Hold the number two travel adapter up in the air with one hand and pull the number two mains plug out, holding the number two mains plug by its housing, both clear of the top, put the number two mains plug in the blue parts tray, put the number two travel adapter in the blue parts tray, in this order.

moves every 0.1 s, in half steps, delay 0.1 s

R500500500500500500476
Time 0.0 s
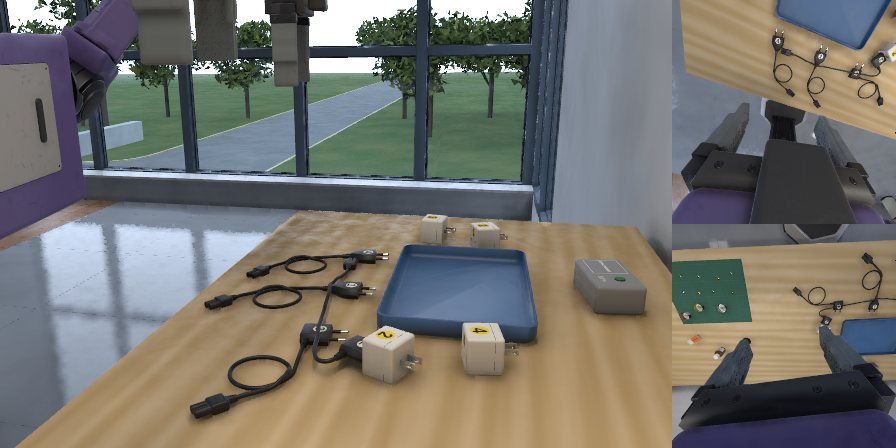C516 R476503357500600500510500599094e406485327 L485513461500600500490500400094e435461528

R501502502500496500500 L501502496497500499500
R504508505498490501500 L502508489491500499500
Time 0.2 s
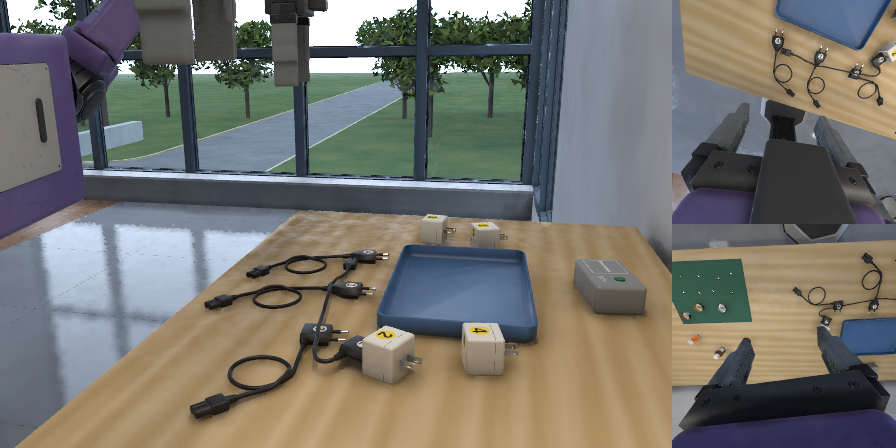C516 R476503357500600500510500600070e406485327 L485513461500600500490500400094e435461528

R508516510496478501500 L505514479482500498500
R514526514496468501500 L510522469476498498500
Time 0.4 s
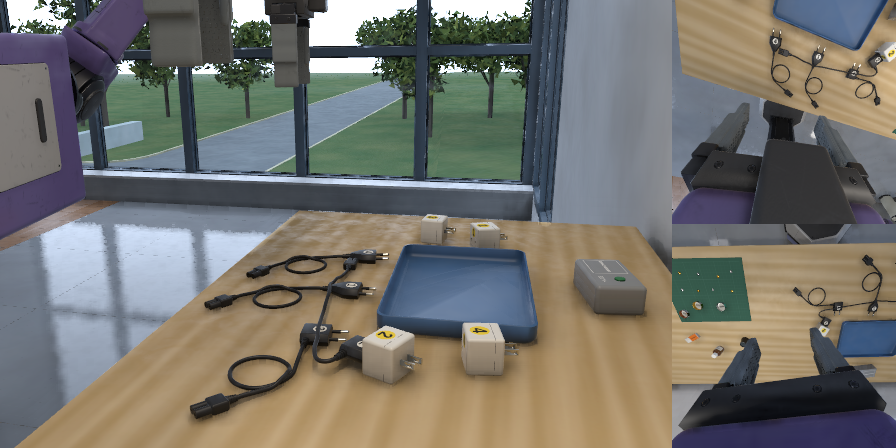C516 R476504357500600500507500600070e406485327 L485514460501600497490497401094e436461529

R517530517494460502500 L512522468473498497500
R519534519494456502500 L509520471478498497500
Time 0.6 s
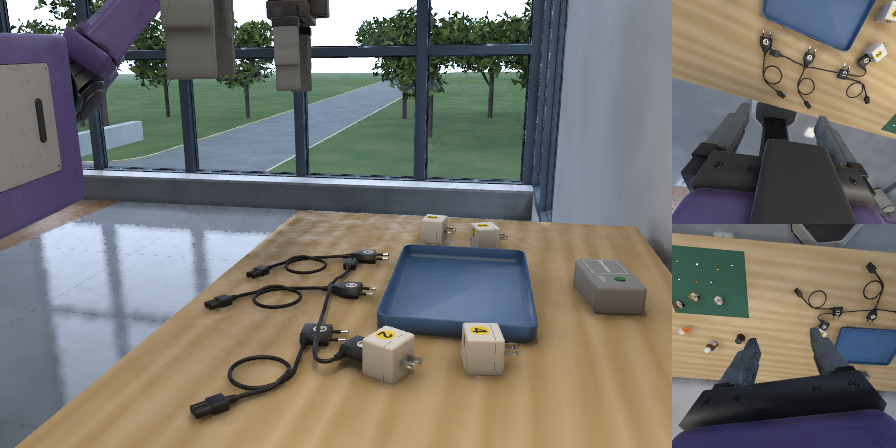C516 R478507359499600498493502600070e408485327 L487516456501599488491488401094e437464531

R519534519494454502500 L506512481484500497500
R520534520494452502500
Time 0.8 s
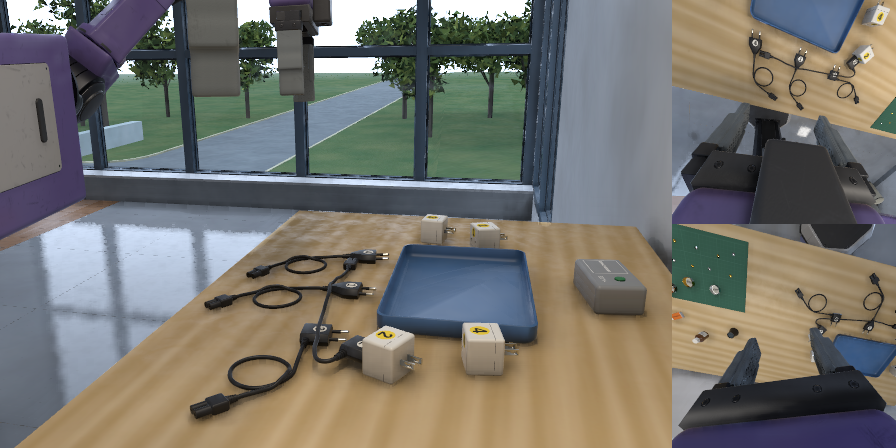C516 R480510360499600496479504598070e410486328 L487518454502598482491482402094e438465533

R518534521494454502500
R518534521494454502500
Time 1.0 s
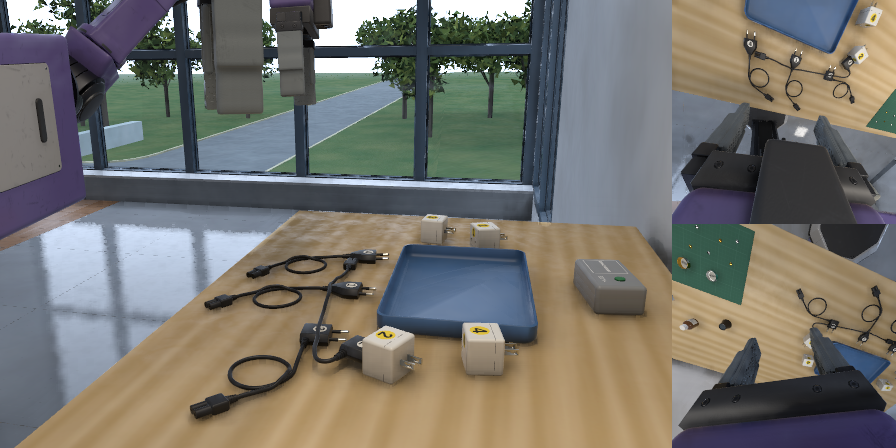C516 R481513362499600494468505595070e411486329 L487518453503598481491481402094e438465533

R519534519494454502500
R519534519494454502500
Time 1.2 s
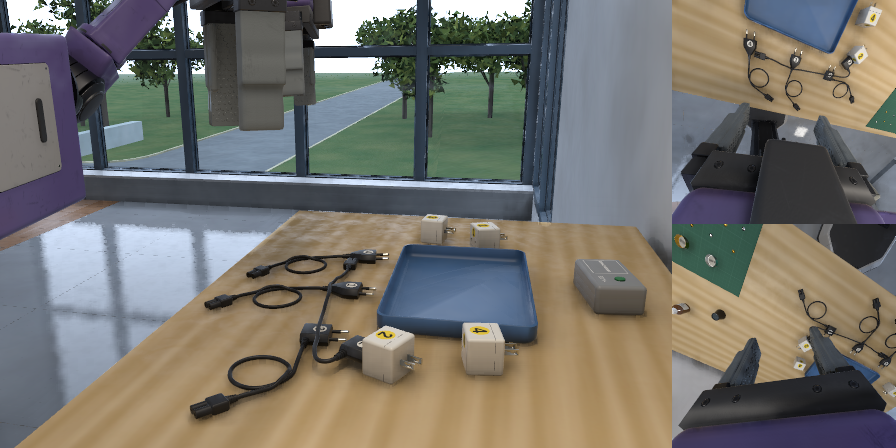C516 R483516364499600492452507587070e413486330 L487518454503598481491481402094e438465533

R519534519494454502500
R520534520494454502500
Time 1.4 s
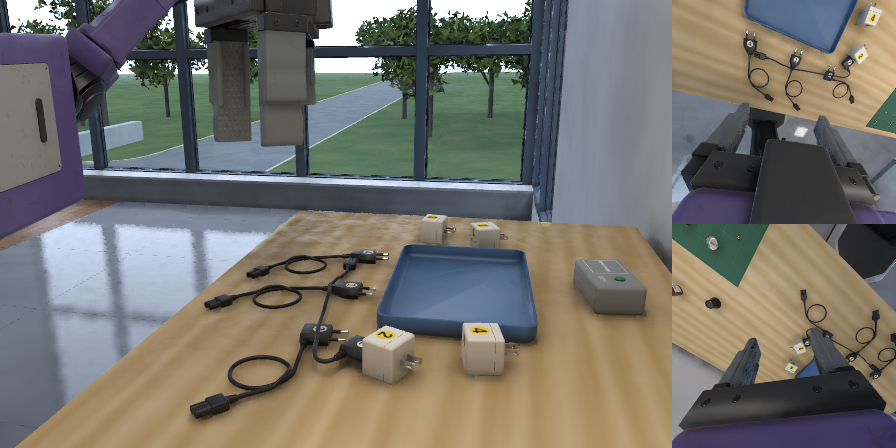C516 R484519365500600490443508582070e414487330 L487518454503598481491481402094e438465533

R520534520494454502500
R520534520494454502500
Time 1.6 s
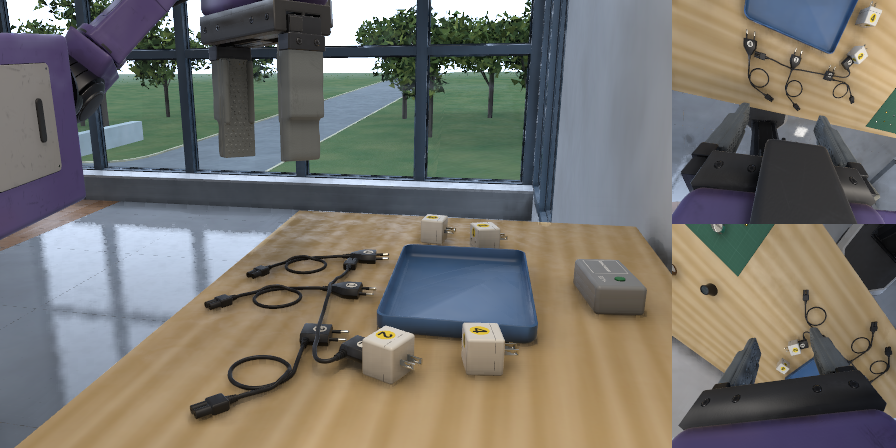C516 R486522367500599489432508573070e416487331 L487518454503598481491481402094e438465533

R520534520494454502500
R519534519494454502500
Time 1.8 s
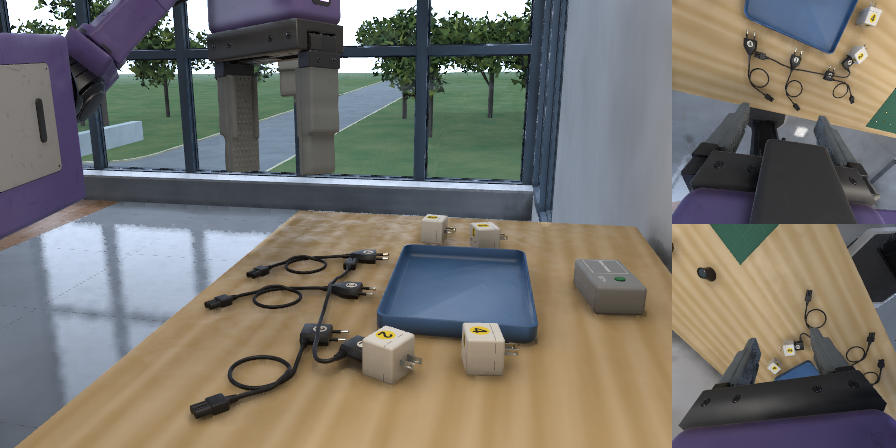C516 R488526369501599486420509559070e418488332 L487518454503598481491481402094e438465533

R519534519494454502500
R520534520494454502500
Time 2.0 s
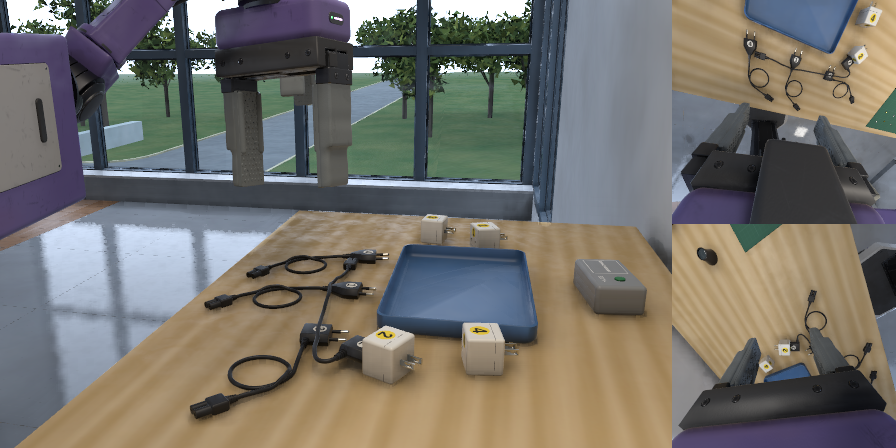C516 R490528370502599485414509550070e419488333 L487518454503598481491481402094e438465533

R520532520494454502500
R520534520494454502500
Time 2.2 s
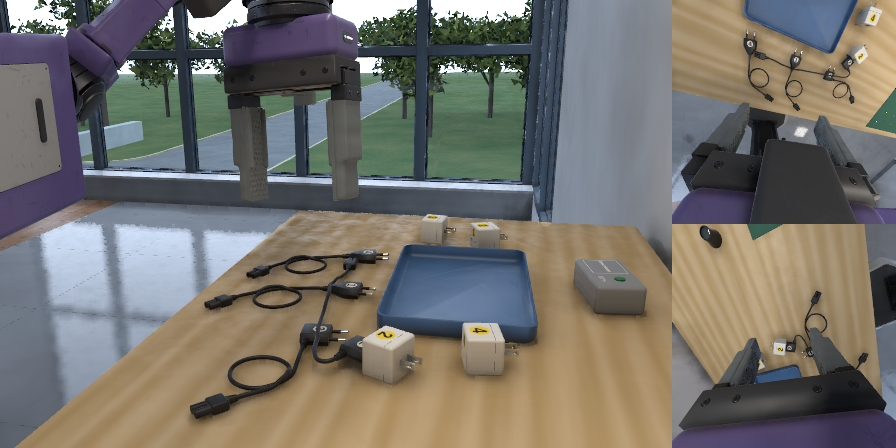C516 R492532373504599484406509534070e421489334 L487518454503598481491481402094e438465533

R520534520494454502500
R520534520494454502500
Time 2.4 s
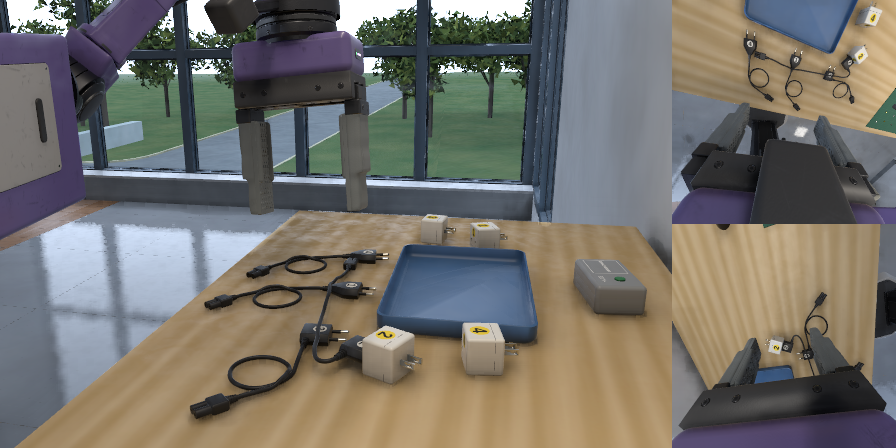C516 R493534374505598483403509523070e422489335 L487518454503598481491481402094e438465533

R520534520494454502500
R520534520494454502500
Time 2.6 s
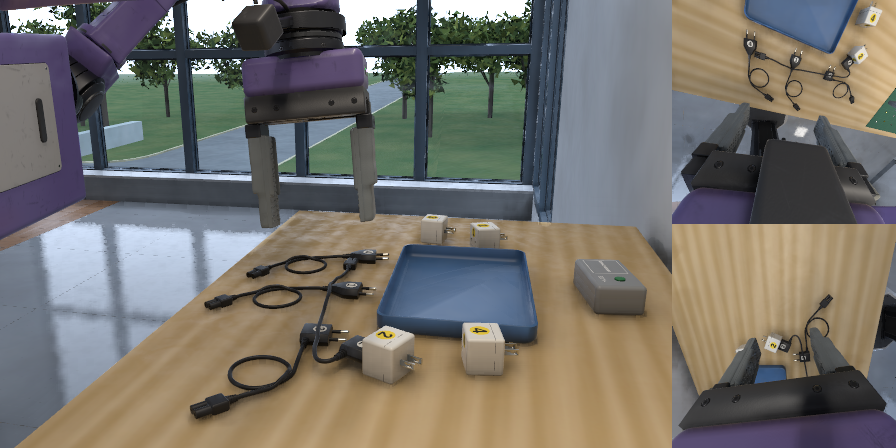C516 R495537376507598482401509509070e423490336 L487518454503598481491481402094e438465533

R520534520494454502500
R520534520496454501500
